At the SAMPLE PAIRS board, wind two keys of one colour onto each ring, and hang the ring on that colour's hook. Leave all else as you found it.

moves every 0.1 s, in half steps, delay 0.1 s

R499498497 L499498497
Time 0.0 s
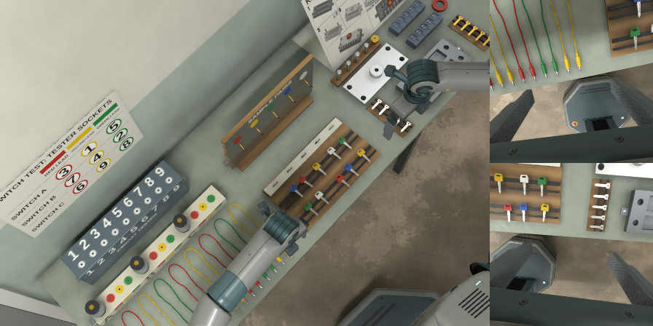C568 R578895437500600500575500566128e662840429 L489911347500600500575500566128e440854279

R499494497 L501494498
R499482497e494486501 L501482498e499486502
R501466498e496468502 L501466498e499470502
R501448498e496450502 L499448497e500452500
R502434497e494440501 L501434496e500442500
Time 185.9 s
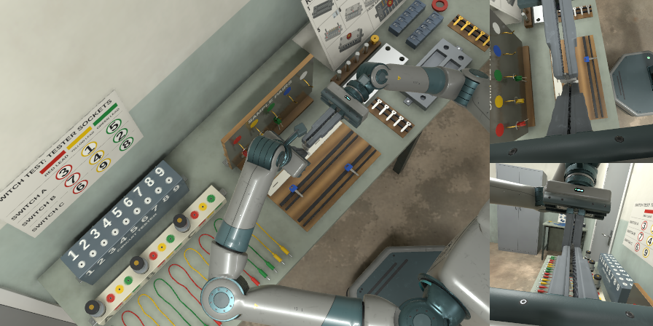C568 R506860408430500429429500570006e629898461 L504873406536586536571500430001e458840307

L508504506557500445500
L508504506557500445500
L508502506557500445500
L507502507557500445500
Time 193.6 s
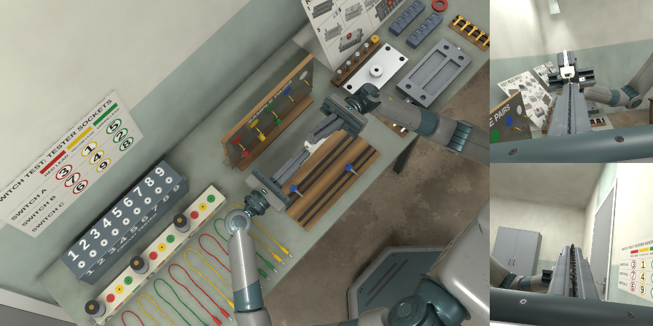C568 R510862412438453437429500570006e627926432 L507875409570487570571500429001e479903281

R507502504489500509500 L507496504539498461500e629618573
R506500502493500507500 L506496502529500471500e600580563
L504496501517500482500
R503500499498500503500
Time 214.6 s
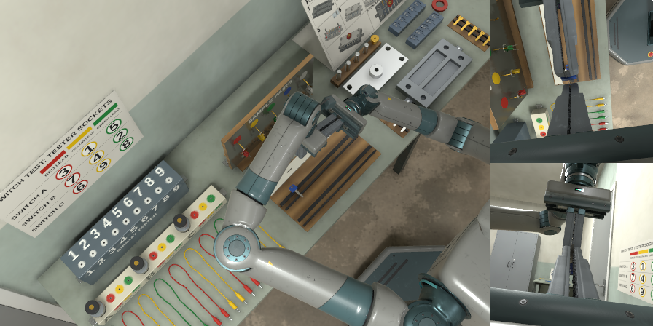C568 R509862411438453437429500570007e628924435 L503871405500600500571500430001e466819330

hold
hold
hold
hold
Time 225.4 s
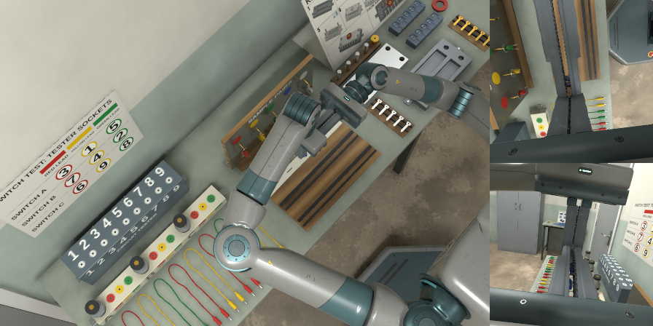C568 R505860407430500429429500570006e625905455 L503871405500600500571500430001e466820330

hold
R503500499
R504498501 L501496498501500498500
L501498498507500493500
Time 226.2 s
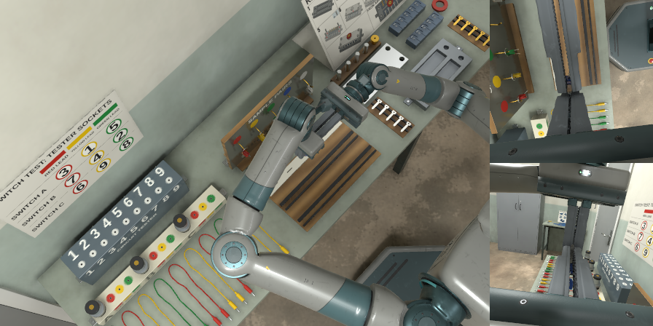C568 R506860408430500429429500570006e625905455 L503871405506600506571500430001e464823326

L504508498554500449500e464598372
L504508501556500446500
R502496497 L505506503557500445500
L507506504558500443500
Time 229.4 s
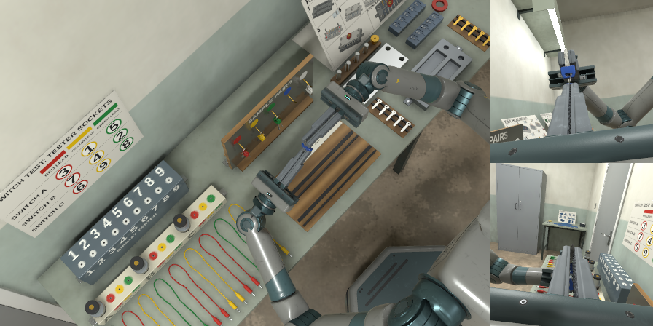C568 R506860408430500429429500570006e625905455 L508874410561450562571500430001e504927294

hold
hold
L501498498496500502500
L501498498489500509500
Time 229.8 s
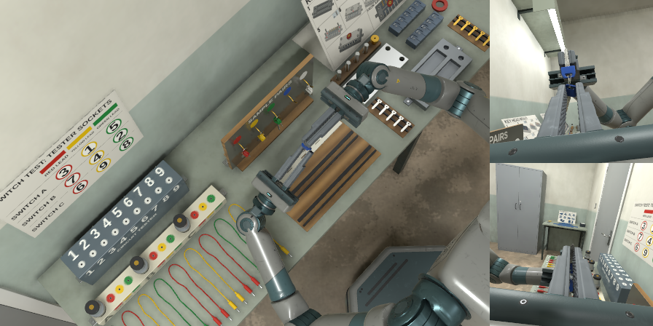C568 R506860408430500429429500570006e625905455 L507874410561450562571500430016e504927294

L501500496479500520500
L499500494469500532500
L497502493457500541500
L496502492450502548500
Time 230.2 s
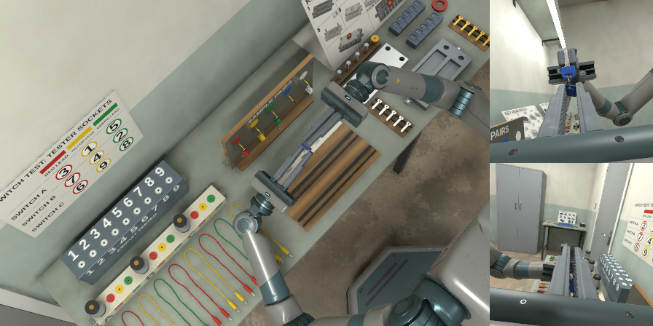C568 R506860408430500429429500570006e625905455 L507874409566465567571500430016e493919288

L494502491445502552500e372358457
L494500491443500555500
L493500488443500555500
L493498488443500555500
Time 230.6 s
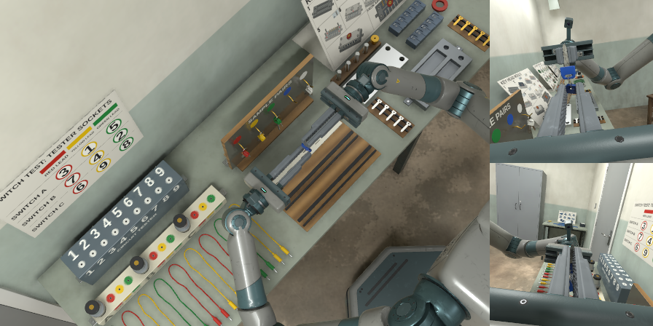C568 R505860408430500429429500570006e625905455 L506874409571506571571500429016e473895282

L493498488443500555500
L494496491442500557500
L493494493442500557500
L495492494442500557500
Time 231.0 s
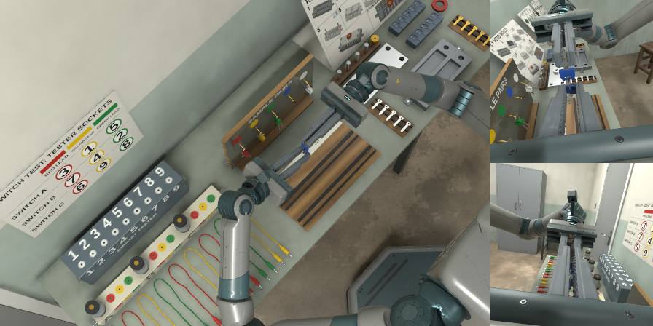C568 R506860408430500429429500570006e625905455 L505874407564544563571499429016e464878286

L495490494445498557500
L496490492445498557500
L496490492443500555500
L497488493442500557500
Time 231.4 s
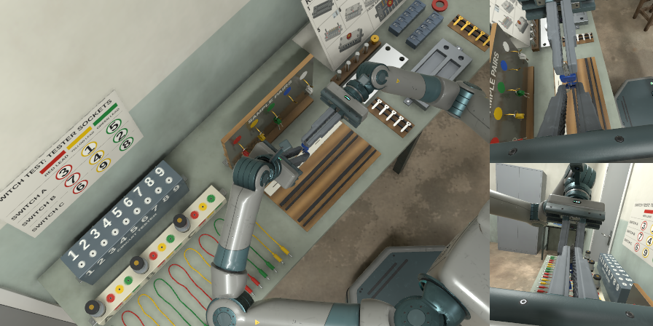C568 R506860408430500429429500570006e625905455 L504874406544579544571500430016e459857302

L498488496444500554500e523382634
L499486497448500552500e533376622
L499488497456500543500e536380597
L501490496468500534500e533390569
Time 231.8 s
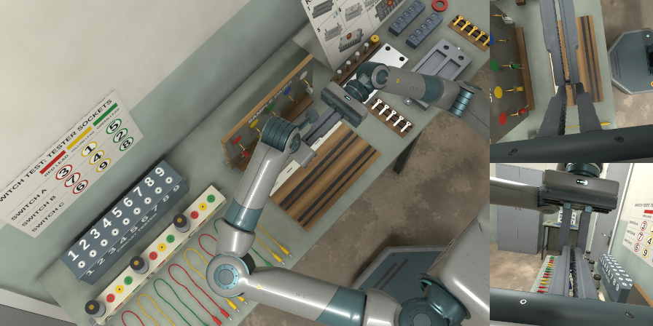C568 R506860408430500429429500570006e625905455 L504872406513598512571499430016e463832326

L501492496478500521500e526422544
Le514456522
hold
hold
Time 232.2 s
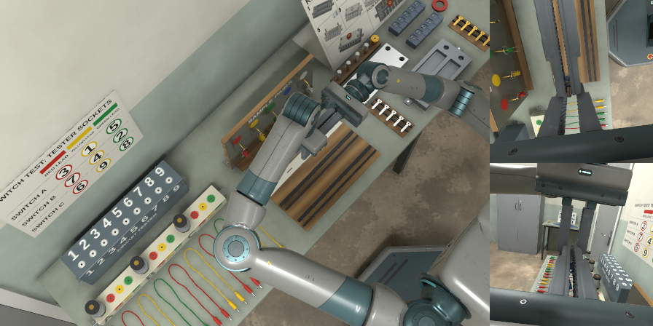C568 R506860408430500429429500570006e625905455 L504871405501600500571500430016e466822331

R501498498
hold
hold
hold
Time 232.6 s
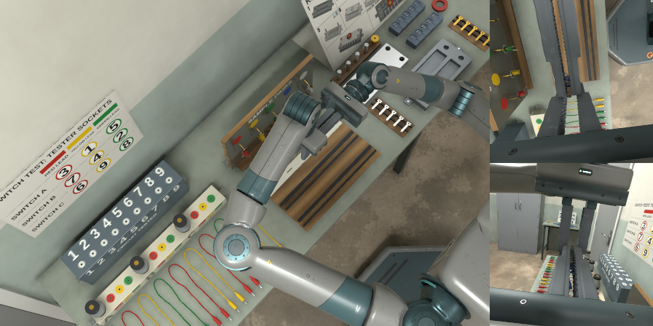C568 R506860408430500429429500570006e625905455 L503871405501600500571499430016e466822331

hold
hold
L501500496
hold
hold
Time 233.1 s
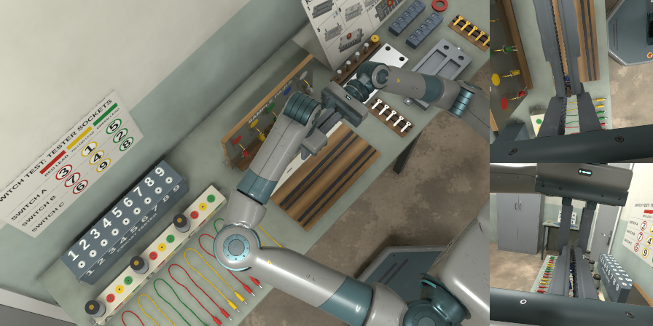C568 R506860408430500429429500570006e626905455 L503871405501600500571499430016e466822331

L501498498
hold
L503498499500500500484
hold
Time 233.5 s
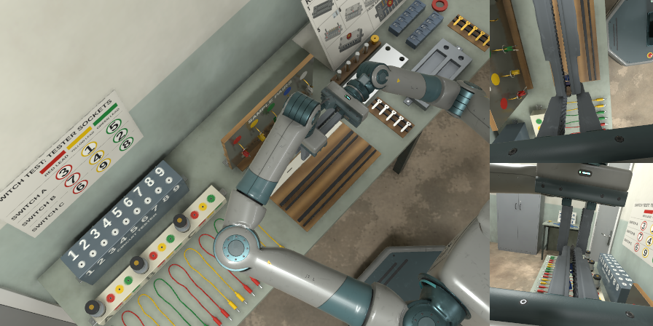C568 R506860408430500429429500570006e626905455 L503871405501600500571499430016e466822331

hold
hold
hold
hold
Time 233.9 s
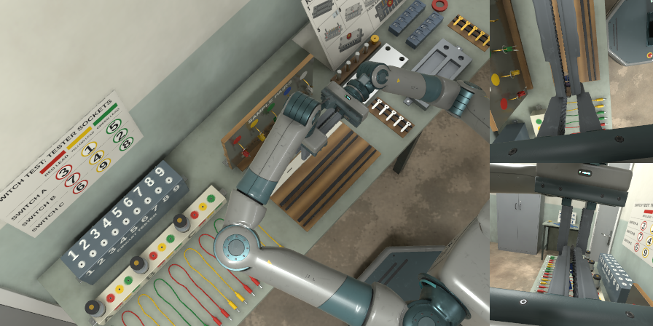C568 R506860408430500429429500570006e626905455 L504871405501600500571499430014e466822331

hold
hold
hold
hold
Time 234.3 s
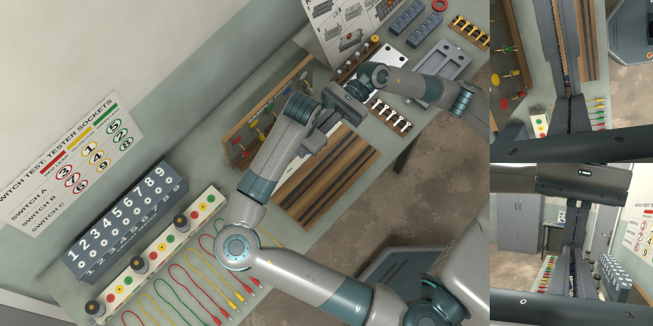C568 R506860408430500429429500570006e626905455 L504871405501600500571499430001e466822331

L501500498506500495500
R504498498 L501500498516500487500
L501504498527500475500
R504498498 L501506498539500464500
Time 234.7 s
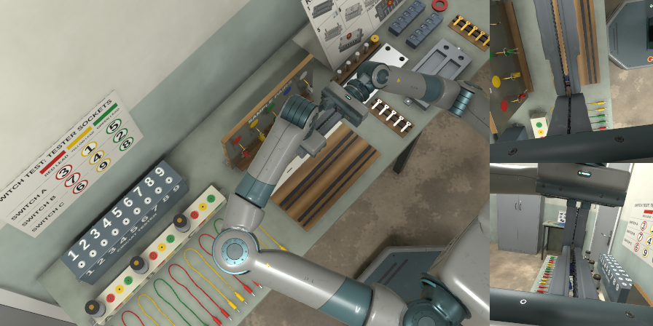C568 R506860408430500429429500570006e626905455 L504871406507600506571500430001e464825327

L504508498548500455500
R501498498 L503508499554500449500
L504506501556500446500
L506506502557500445500
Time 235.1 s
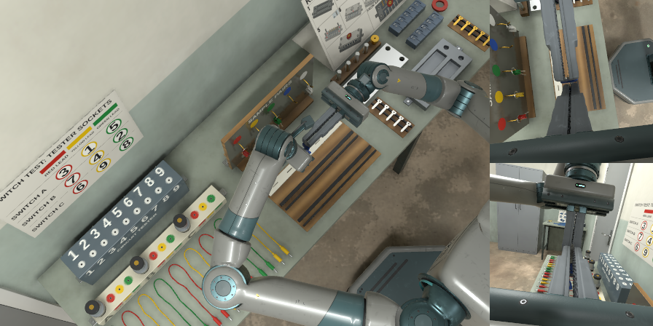C568 R506860408430500429429500570006e626904455 L504873406529591529571500430001e459836313

L509506504557500445500
L508506506557500445500e512620390
L510504507557500445500
L507502507557500445500
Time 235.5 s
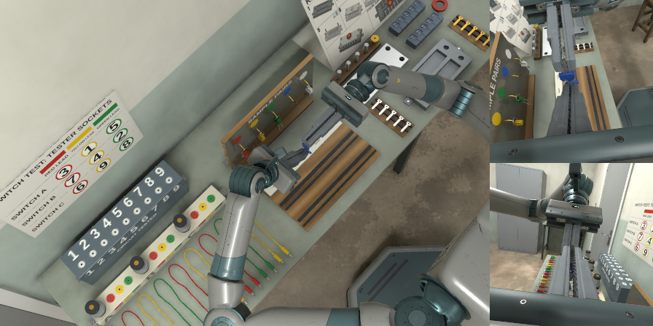C568 R506860408430500429429500570006e626904455 L505874406554564554571500429001e458855292

L509500508557498445500
L509500508557498445500
L509500508557498445500
L509498508558500443500
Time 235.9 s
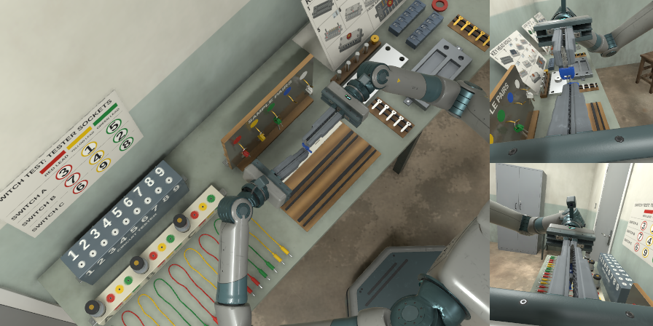C568 R506860408430500429429500570006e626905455 L506874408568525568571500429001e464876280

L510496510558500443500
L512496508558500443500
L510494507555498448500e637670562
L508494506550498452500e649656577
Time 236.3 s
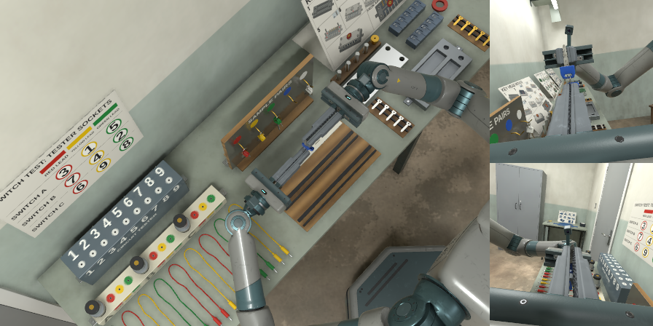C568 R506860408430500429429500570006e626905455 L507874409570481569571500429001e478903281

L507494504540498462500e637624579
L506496502529500471500e611588571
L504496501518500484500
hold
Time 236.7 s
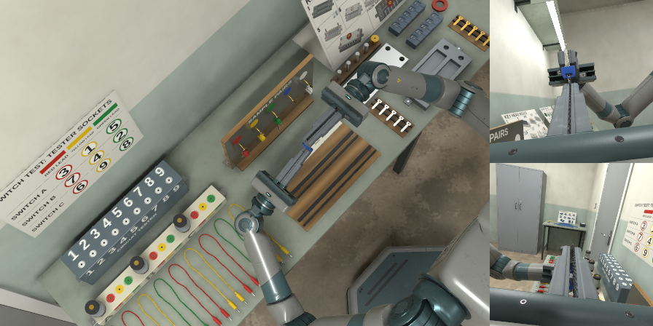C568 R506860408430500429429500570006e626905455 L508874410561452562571500430001e503927293

hold
hold
hold
hold
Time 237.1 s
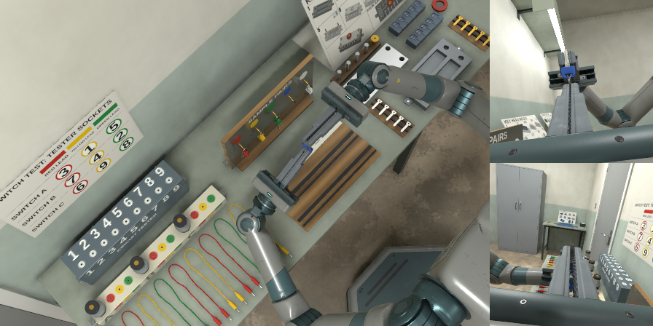C568 R506860408430500429429500570006e626905455 L508874410561450562571500430001e505928294

L503498499500500500515
hold
hold
hold
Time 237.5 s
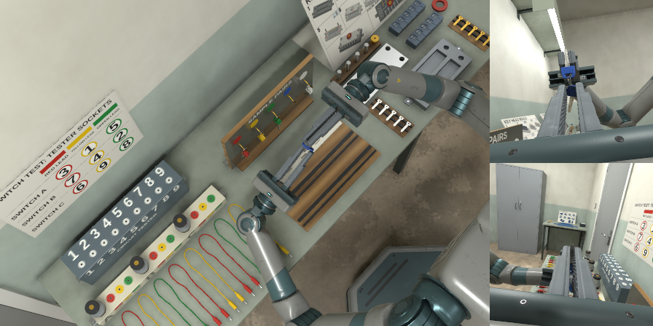C568 R506860408430500429429500570006e626905455 L508874410561450562571500430016e505928294

L502498497496500502500
L502500497489500509500
L501500496479500520500
L499500494469500532500
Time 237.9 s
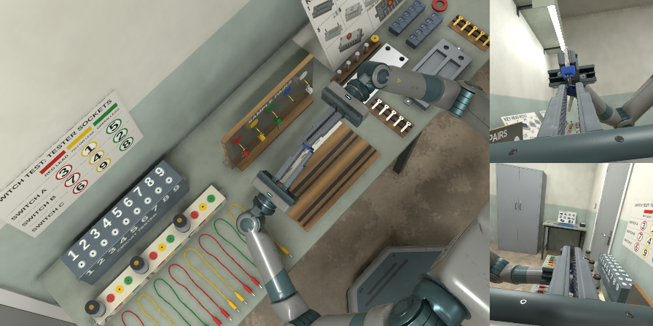C568 R506860408430500429429500570006e626905455 L508874410562454563571499430016e504927293

L497502493457500541500
L496502492450500548500
L494502491447500553500e372360457
L494500491443500555500
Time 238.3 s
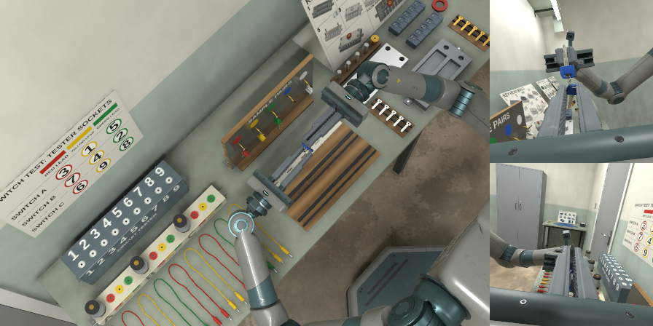C568 R506860408430500429429500570006e626905455 L507874409570490571571500430016e483909284

L492500490443500555500
L493498488443500555500
L492498490443500555500
L494496491442500557500
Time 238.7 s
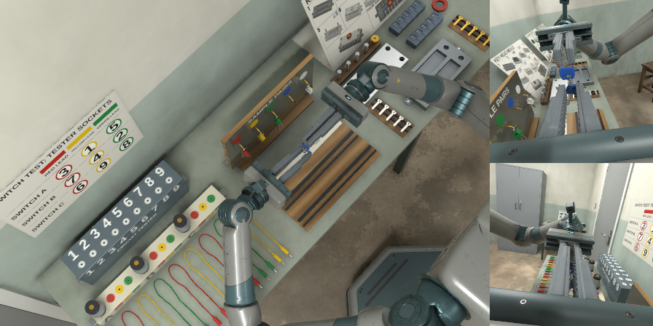C568 R506860408430500429429500570006e626905455 L506874408568528568571500429016e470890283

L494494491442500557500
L494492491442500557500
L493492493443500555500
L495490494443500555500
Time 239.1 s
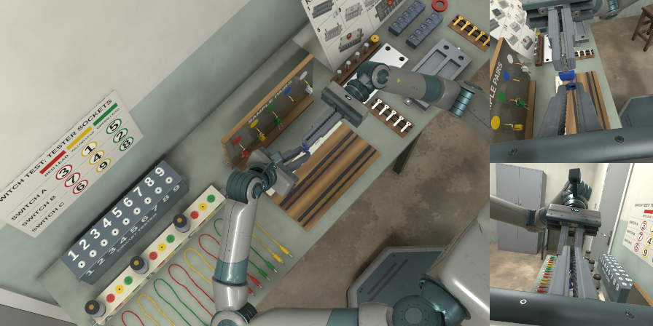C568 R506860408430500429429500570006e626905455 L505874406552567552571500429016e460868293

L496488495443500555500
L497488493442500557500
L499486494446500555500e522372628
L501488496448500552500e530366612
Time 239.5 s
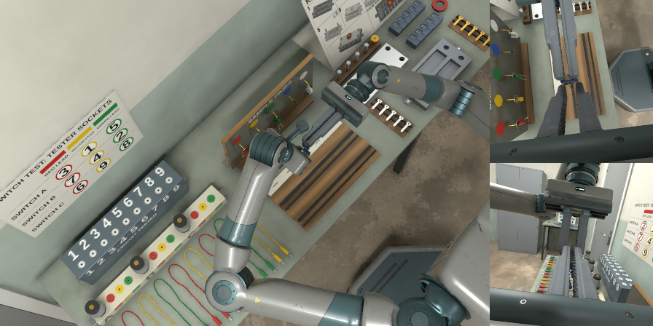C568 R506860408430500429429500570006e626905455 L504873406527593526571499429016e459848313

L499488497458500544500e535366591
L501492496468500534500e533386566
L499492497478500521500e525420541
hold
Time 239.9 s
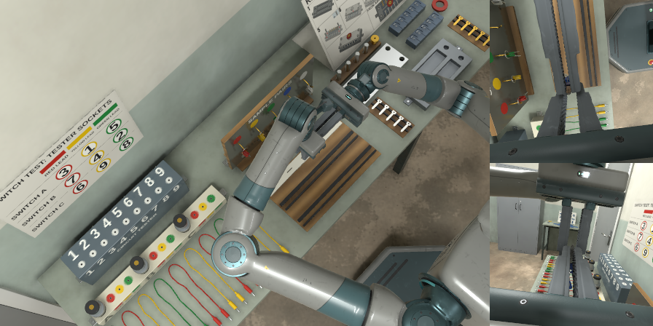C568 R506860408430500429429500570006e626905455 L504871406503600503571500430016e464827329

hold
L499498497499500502500
hold
hold
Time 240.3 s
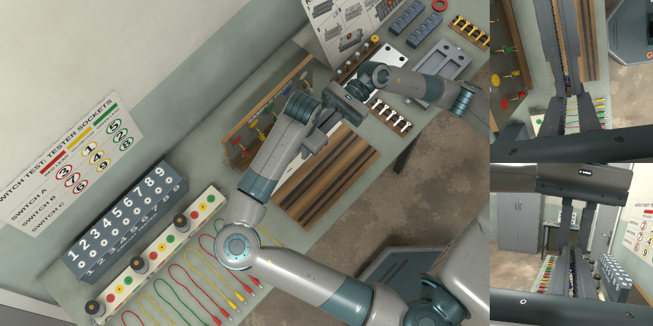C568 R506860408430500429429500570006e626905455 L504871406500600500571500430016e466821331

L504498498502500501484
hold
hold
hold
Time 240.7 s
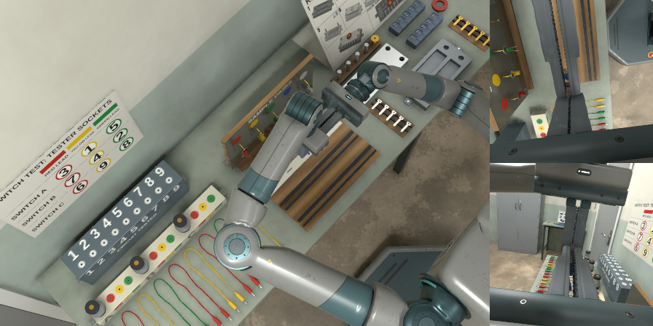C568 R506860408430500429429500570006e626905455 L504871405500600500571500430001e466821331

hold
hold
R503498499499500502500 L501500498507500493500
R506498502495500504500 L501502498515500486500
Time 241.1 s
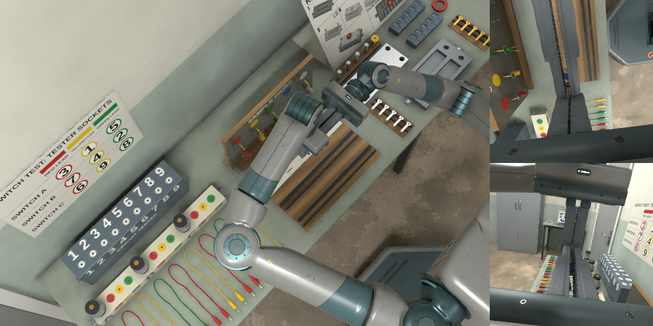C568 R506860408430500429429500570006e626905455 L504871406500600500571500430001e466821331

R506500502493500507500 L501504498526500472500
R506500502489500509500 L502506497536500464500
R506498502487500513500 L503508499546500454500
R506498502484500516500 L503508499554500449500
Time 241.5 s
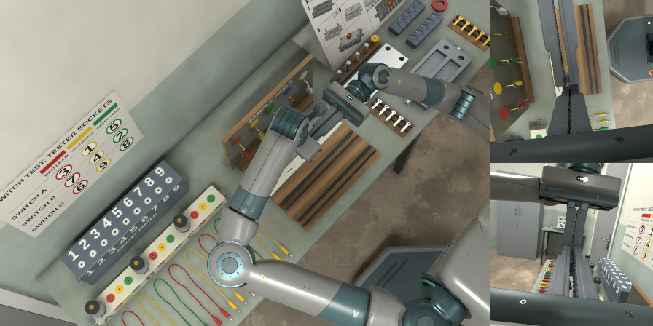C568 R507860409430494429429500570006e627907453 L504872406515598515571500430001e462827323

R507498504484500516500 L504506501556500446500
R508500506483500518500 L506506502557500445500e487614370
R508500506483500518500 L508506503557500445500
R508500506483500518500 L508504506557500445500
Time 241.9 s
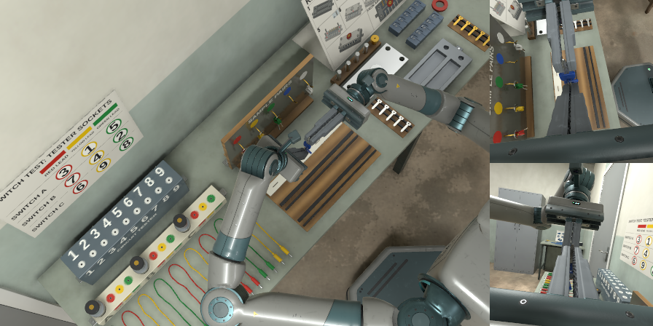C568 R508860410431480430429500570006e627916445 L505874406546576545571500429001e457849297

R508500506484500516500 L508504506557500445500
R509502504483500515500 L510502507557498445500
R508502506483500515500 L509502508558498443500
R508502506483500515500 L509500508558498443500
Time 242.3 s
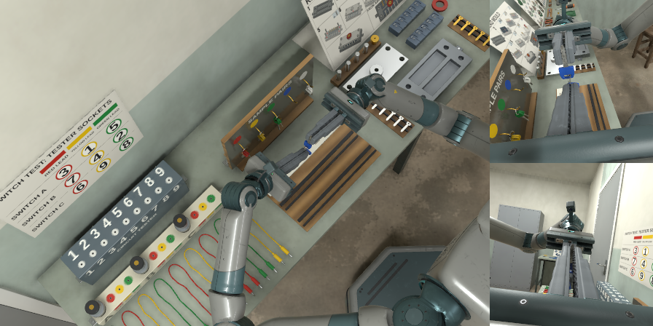C568 R509861411433469432429500570006e627921439 L506874407563546563571500429001e459864285

R508502506484500516500 L509500508558500443500
R508502506484500516500e481532443 L509500508559500446500
R508502506483500518500 L510498510559500446500
R508502506484500516500 L512496508557498445500
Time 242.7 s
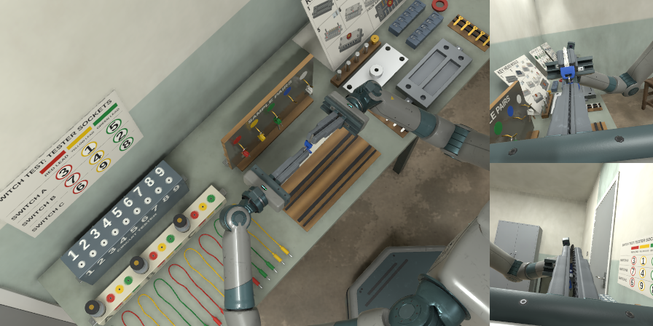C568 R510861412436458435429500570006e625926431 L507874408571503570571500429001e469889279

R508504506484500516500 L512494508553498447500e637670562
R509502504487500513500 L510494507550498452500e649656577
R507502504488500511500 L508494506540500462500e638626582
R506500502 L508496503529500471500e611590571
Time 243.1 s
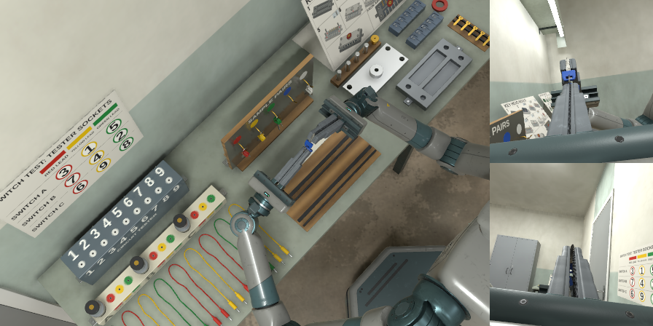C568 R511862413440447440429500570006e622931422 L508874409565463566571500430001e489916285

R504500501495500504500 L506496502517500482500e571552548
R503500499499500502500 L503498499508500491500
hold
hold
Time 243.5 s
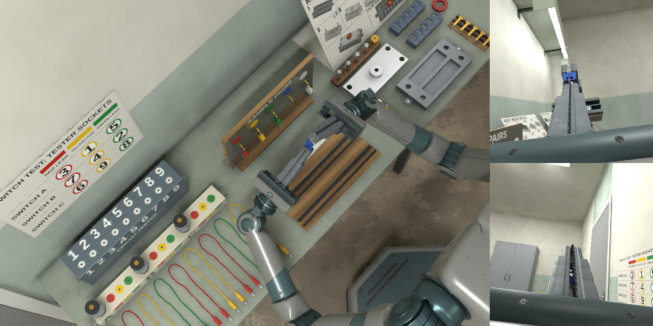C568 R511862413442444441429500570006e621932419 L508874410561450562571500430001e504927294

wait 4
L504498501
hold
hold
R503498499500500500514
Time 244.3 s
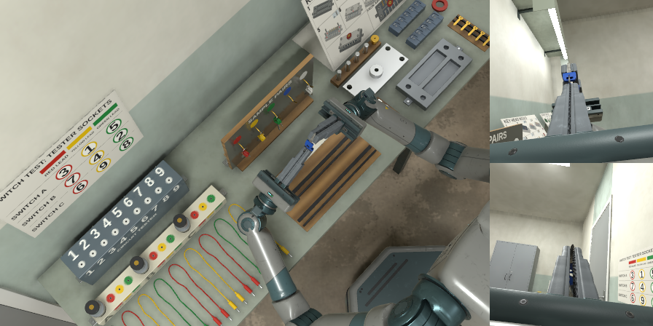C568 R511863413442444441429500570006e621932419 L508874410561450562571500430001e504927294

hold
hold
hold
hold
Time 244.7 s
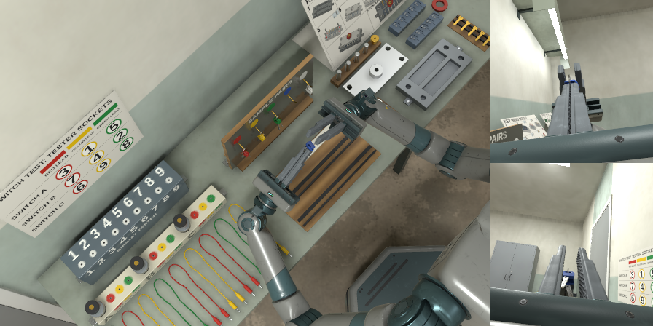C568 R511863413442444441429500570020e621932419 L508874410561450562571500430001e505927294

hold
R508504506
R520514516
R538532533507498500500 L503500502498500503500
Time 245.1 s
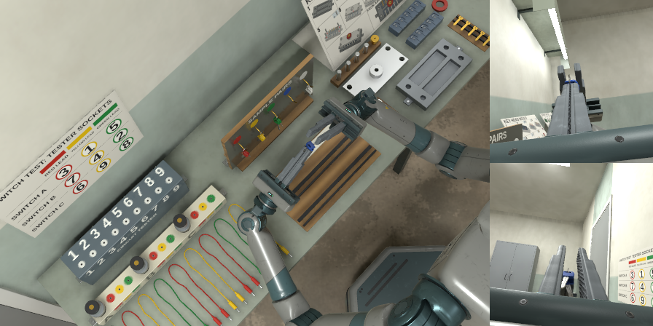C568 R512863414442444441429500570020e622932419 L508874410561450562571500430001e505927294

R561550546519492501500 L506504509490500510500
R574562551535486502500 L510512521481498521500
R583568549554480503500e535450599 L513522531471498531500
R583568542567474502500e524434611 L513532541460496541500
